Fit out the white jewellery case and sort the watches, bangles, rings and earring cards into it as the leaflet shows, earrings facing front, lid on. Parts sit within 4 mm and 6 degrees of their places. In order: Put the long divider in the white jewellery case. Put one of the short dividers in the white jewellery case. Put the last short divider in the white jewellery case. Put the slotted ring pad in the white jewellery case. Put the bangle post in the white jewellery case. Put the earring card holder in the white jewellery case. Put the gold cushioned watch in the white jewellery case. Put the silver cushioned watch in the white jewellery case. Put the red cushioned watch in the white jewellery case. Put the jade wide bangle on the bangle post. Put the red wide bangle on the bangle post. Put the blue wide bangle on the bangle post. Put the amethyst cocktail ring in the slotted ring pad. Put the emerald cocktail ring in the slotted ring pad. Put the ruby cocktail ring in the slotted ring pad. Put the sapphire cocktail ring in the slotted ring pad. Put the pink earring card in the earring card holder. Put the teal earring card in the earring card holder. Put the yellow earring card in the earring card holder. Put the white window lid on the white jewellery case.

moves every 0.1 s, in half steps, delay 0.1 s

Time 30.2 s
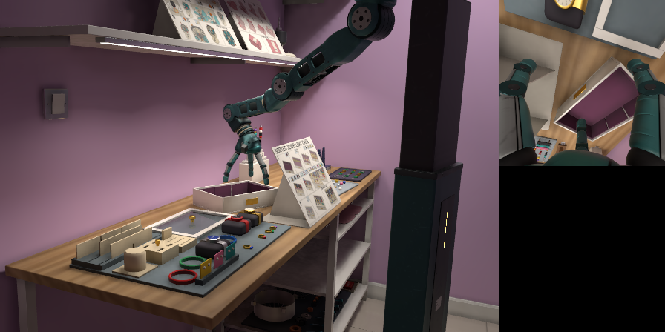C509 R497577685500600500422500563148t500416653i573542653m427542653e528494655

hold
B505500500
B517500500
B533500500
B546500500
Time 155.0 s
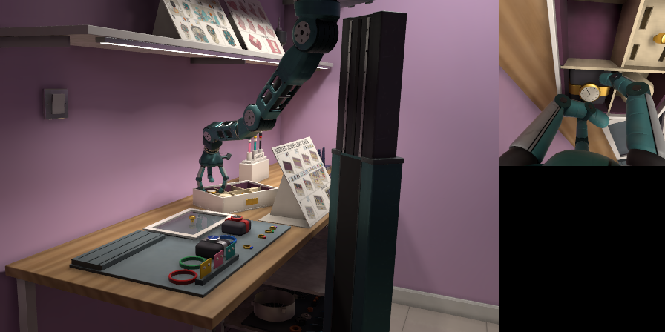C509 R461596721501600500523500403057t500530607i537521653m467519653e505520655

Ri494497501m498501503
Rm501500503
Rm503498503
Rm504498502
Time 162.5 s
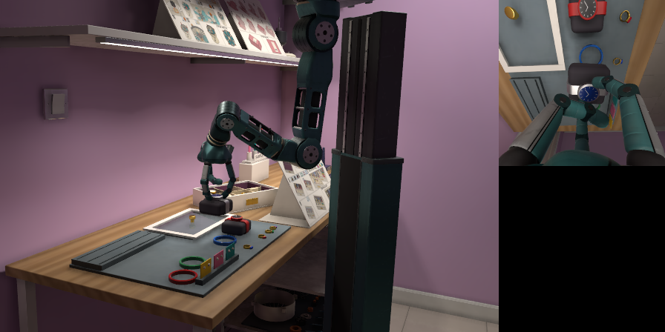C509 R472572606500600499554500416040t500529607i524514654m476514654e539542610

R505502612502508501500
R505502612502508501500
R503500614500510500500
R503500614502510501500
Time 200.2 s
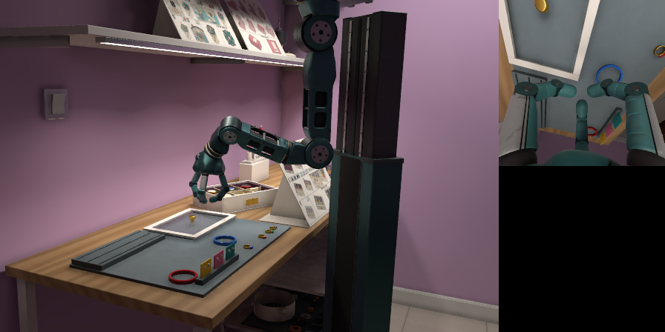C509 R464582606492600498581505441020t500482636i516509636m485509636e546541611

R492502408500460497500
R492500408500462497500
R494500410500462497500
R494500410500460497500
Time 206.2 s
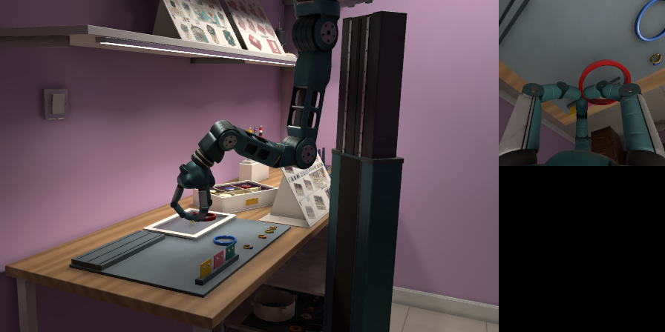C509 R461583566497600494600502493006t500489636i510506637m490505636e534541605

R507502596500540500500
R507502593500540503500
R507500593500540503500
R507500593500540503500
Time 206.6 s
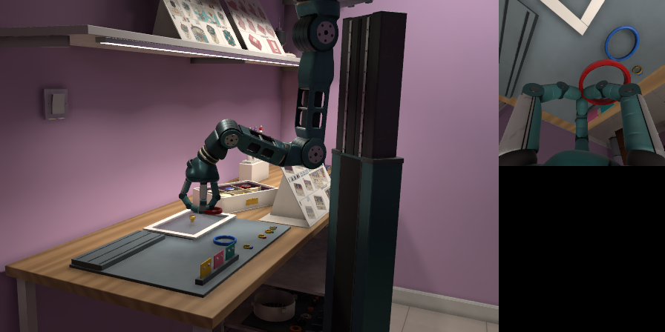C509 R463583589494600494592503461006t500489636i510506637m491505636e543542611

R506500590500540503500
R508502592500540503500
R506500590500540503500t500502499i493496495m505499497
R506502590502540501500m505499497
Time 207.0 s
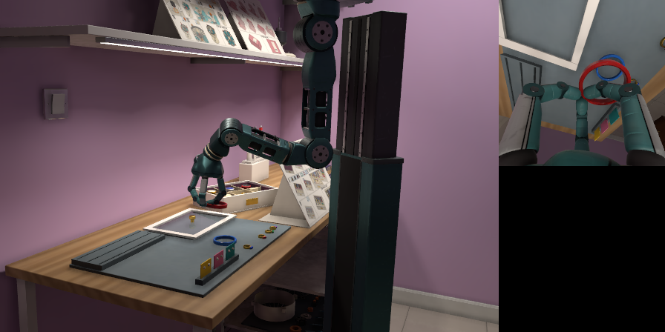C509 R464583606491599495579504439006t500489636i510506637m491505636e546541612

R506502590502540501500m505499497
R507500593502538501500m505499497
R507500593500538503500m505499498
R507500593502540504500m505499498
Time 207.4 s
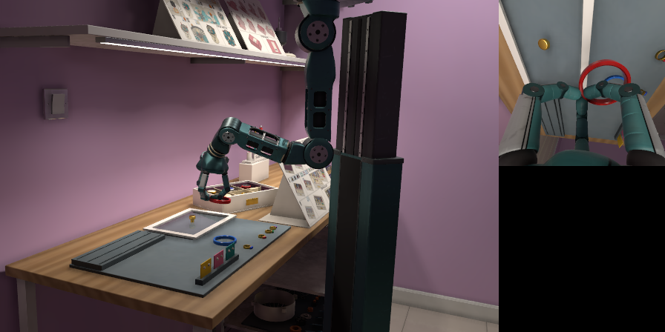C509 R466583628488599498556505417006t500489636i510506637m491505636e546541610

R507500593503540502500m505499498
R505500595503540502500m504499497
R504500596502540501500m504499497
R504500599502540501500m504499497
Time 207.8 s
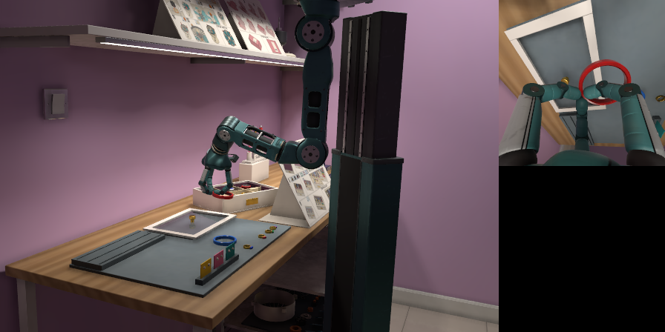C509 R468584648486599502529506405006t500489636i510506637m491505636e541542611

R506500600503540502500m504499497
R506500603503540502500i493496494m504499497
R507500606503540502500m504499497
R506500610504540501500m504499497
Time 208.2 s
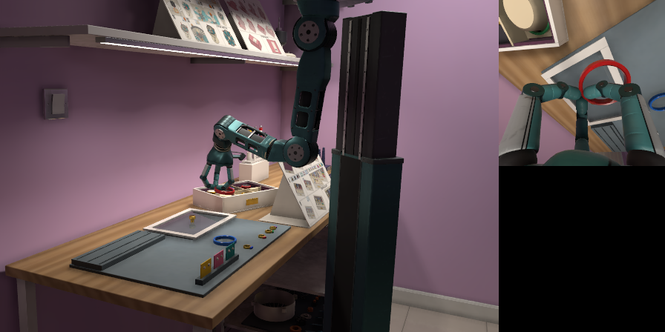C509 R469584670486599506500507400006t500489636i510506637m491505636e532541617

R506500613504538501500m504499498
R506498613504536501500m504499498
R508500612503534502500t500501499m504499498
R506508598503530502500m504500498
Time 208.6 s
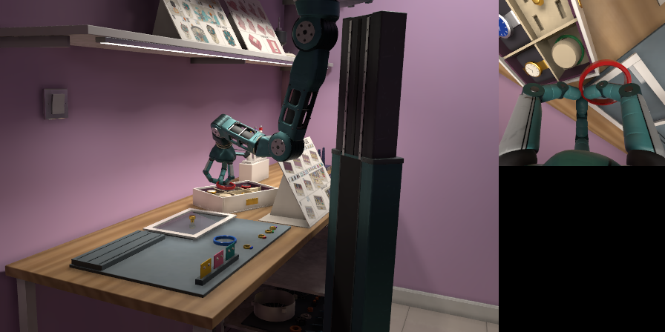C509 R470584690487598511476508403006t500489636i510506637m491505636e524538625

R504520576503526500500m504500497
R501534544503518500500m504500497
R501540518503512500500m504500497
R500528503m504500498
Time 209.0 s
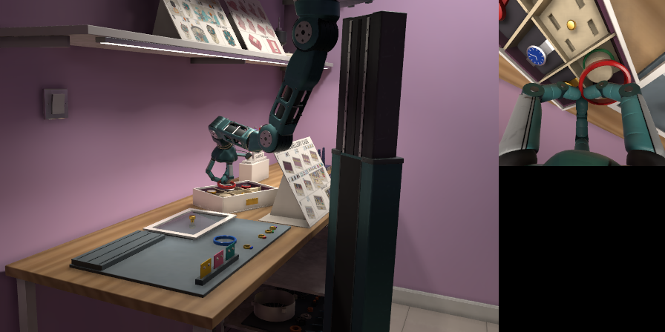C509 R472589707489598515457509410006t500489636i510506637m491505636e517534636

R498510499m504500498
Rm504500498
Rm504500498
Rm504500498
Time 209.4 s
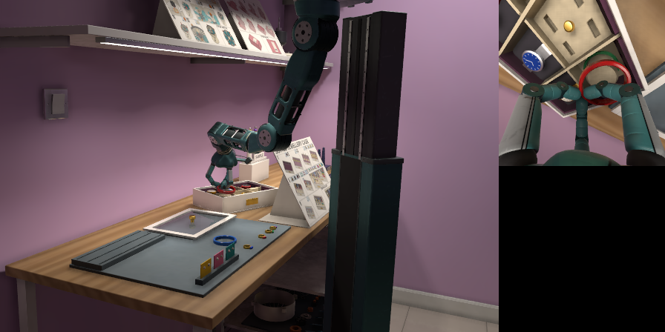C509 R472592708489598516456510411006t500489636i510506637m491505636e517534636

Rm504500498
Rm504500498
Rm504500498
Rm504500498
Rm504500498
Rm504500498
R497504500m504500498
R496508502m504500498
R496514502m504500498
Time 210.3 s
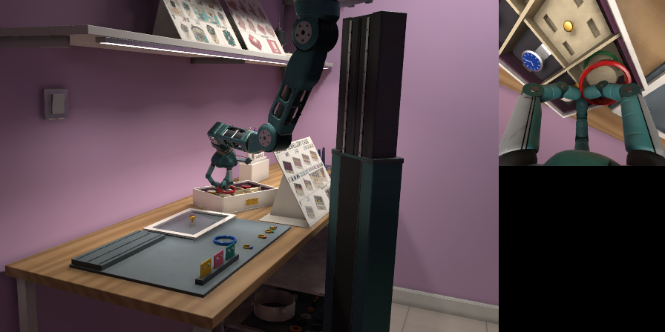C509 R471592708489598516456509411006t500489636i510506637m491505636e516534636

R497518500i493495494m504500498
R500522500m504500498
R500520500m504500498
R500512500m504500498
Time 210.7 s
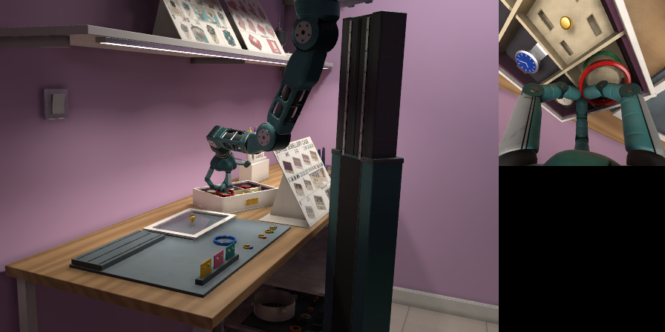C509 R471596708489598516456509411006t500489636i510506637m491505636e516533637

Rm504500498
Rm504500498
Rm504500498
Ri495496496m503500499
Rt500501500i498499499m501500500
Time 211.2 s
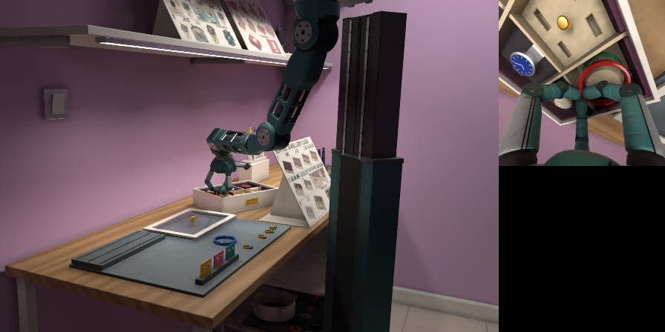C509 R471597708489598516456510411006t500489636i510506637m491505636e516533637

Rt500499500i501500500m499500500
Rt500498500i501501500m499501500
Rt500497500i502501500m498501500
Rt500497500i502501500m497502500
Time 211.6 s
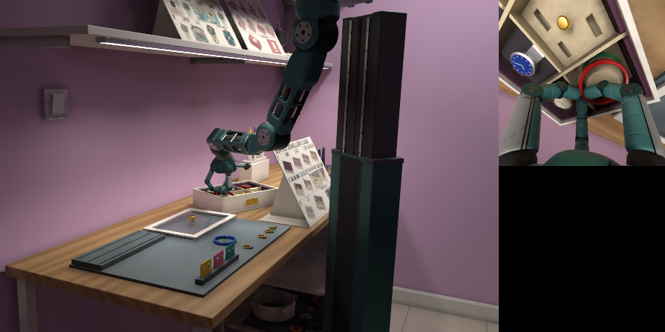C509 R471597708489598516456510411009t500488636i512507637m490506636e516533637

Ri503501500
Ri502501500
hold
hold
R500476500t500497500i503502500m498501500
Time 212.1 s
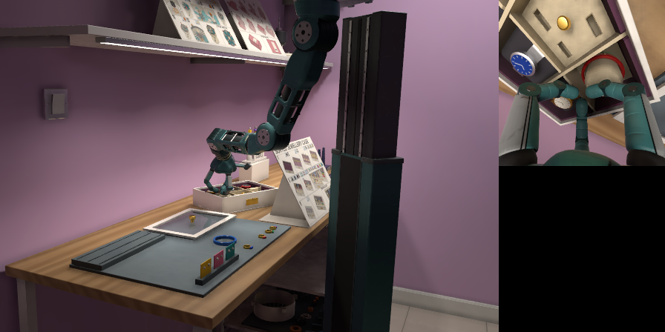C509 R471597708489598516456510411013t500486636i513508637m487508636e516533637

R501450498i504502500m497501500
R501432486500498500500t500497500i502501500
R501432466498494499500
R502452436497490498500t500499501
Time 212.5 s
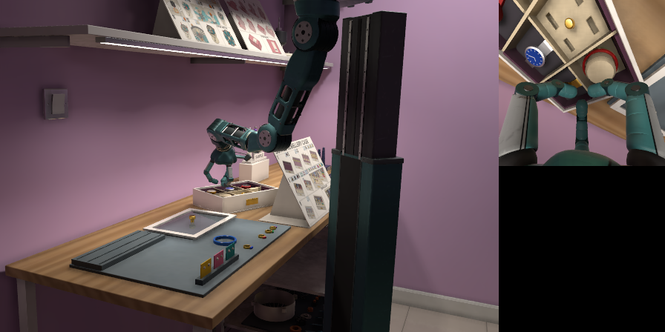C509 R471585705489598516458510410020t500482636i516509637m485509636e517535634

R501480407495488496500
R500496392495486496500
R499500386495486496500
R501500384495486496500
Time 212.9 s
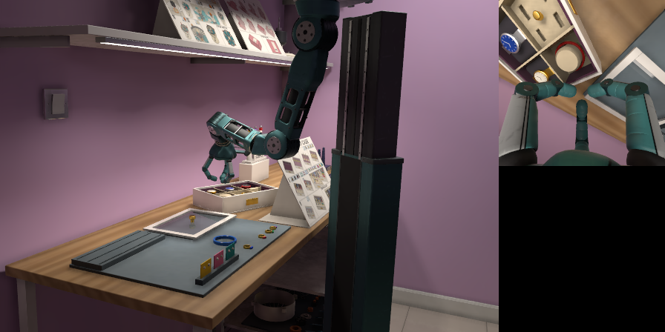C509 R471582683490599512467508406020t500482637i516509637m484509636e524539623

R501500384494484495500
R501502384494482495500
R501502384494482495500
R502502383494482495500
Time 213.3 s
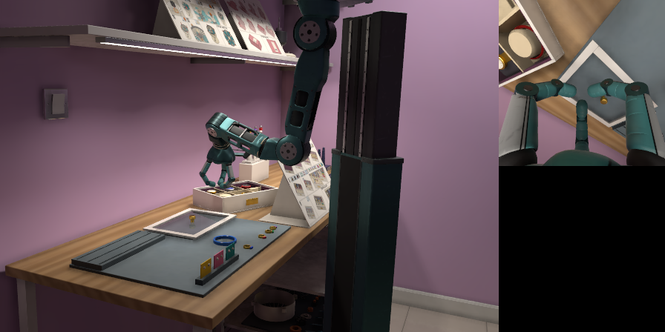C509 R471582659492599508479506403020t500482637i516509637m484509636e532541614

R501502384494482495500
R501502384494482495500
R499500383494484495500
R499502383494484495500
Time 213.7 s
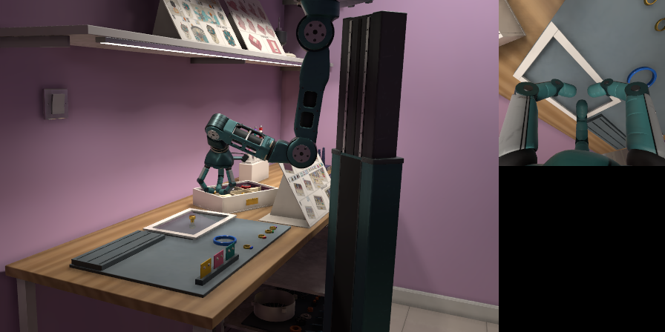C509 R472582638494600505490504401020t500482637i516509637m484509636e536541611

R499506386495484496500
R500524392496484495500
R500546402496486495500
R499574426495486496500
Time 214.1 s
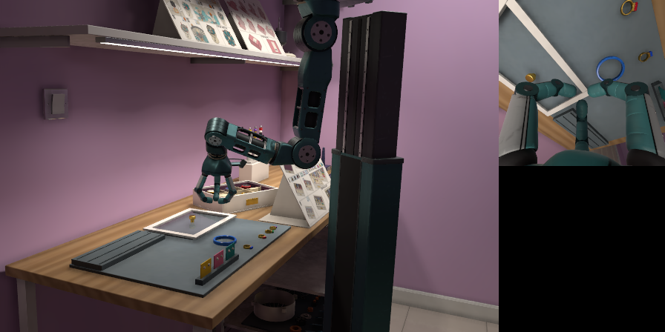C509 R472586612498600502502502400020t500482637i516509637m484509636e536541609

R498592453495488496500
R499586479495492496500
R499562494497496498500
R500532500
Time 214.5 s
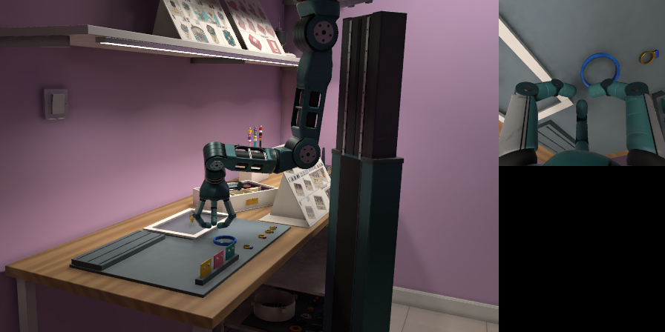C509 R472603606500600500508500400020t500482637i516509637m484509636e535541609

R500512500
hold
R500500500
hold
hold
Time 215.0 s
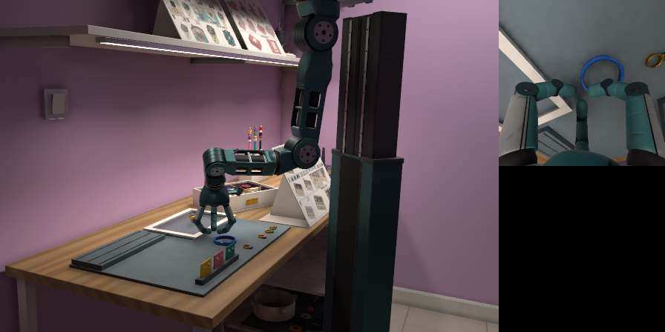C509 R471604606500600500509500400020t500482637i516509637m484509636e536541609

R501512498500498500500
R501524498
R501528498
R501522498
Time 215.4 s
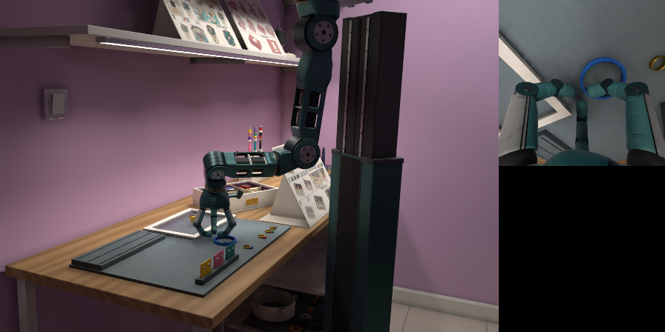C509 R472608606500600500509500400020t500482637i516509637m484509636e535541608

R500514500
hold
R500500500
hold
Rt500503500i497499500m502499500
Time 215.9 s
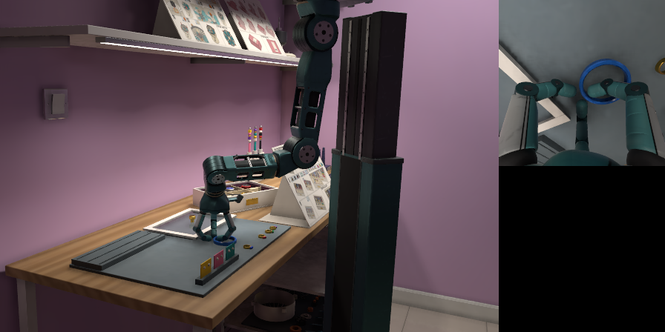C509 R472610606500600500509500400020t500482637i516509637m484509636e535541608

Rt500505500i496497500m504498500
Rt500505500
Rt500505500i495497500m504498500
Rt500505500i495497500m504498500
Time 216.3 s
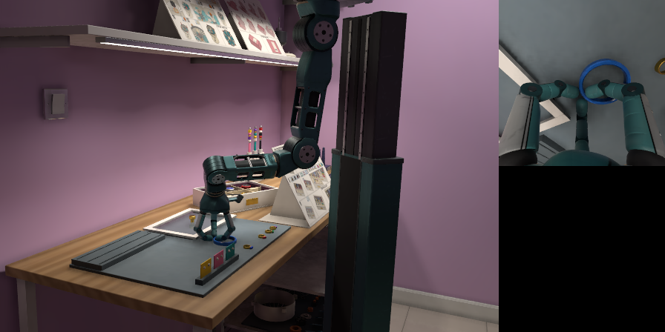C509 R472610606500600500509500400010t500487637i512507637m488507636e535541608

Rt500505500m504498500
Rt500500499i500500499m504498500
Rt500501498i497498498m501499499
Rt500503497i494497496m504498497
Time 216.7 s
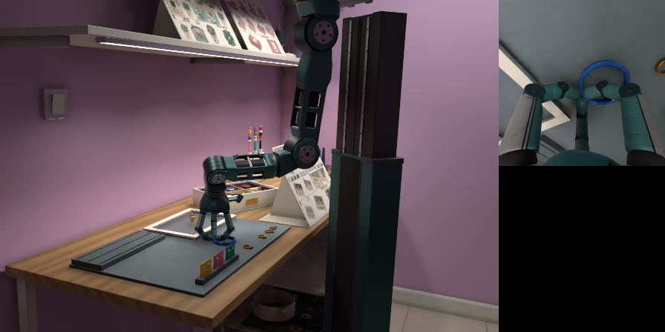C509 R472610606500600500509500400006t500489637i511506637m491505637e535541608

Rt500504497i493496495m504498496
hold
hold
R500482500t500503498
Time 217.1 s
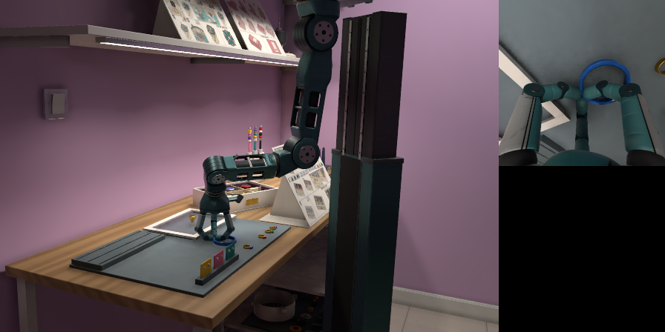C509 R472610606500600500509500400005t500490636i511506637m491505636e535541608

R500462500
R499440502502502501500
R499426504500506503500
R501414518502508504500
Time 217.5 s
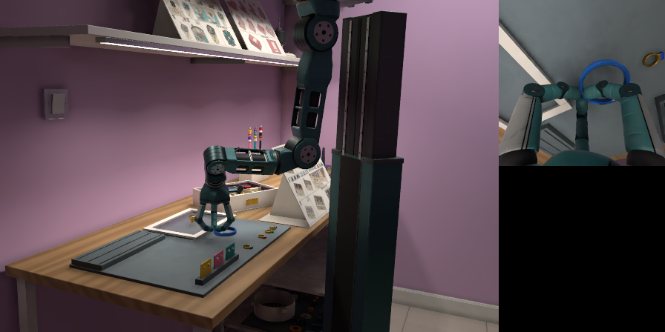C509 R471599606499600500508500400005t500490636i511506637m491505636e536541609

R502412537502510504500
R500428563502512504500
R499450587503514502500
R499476603503514502500
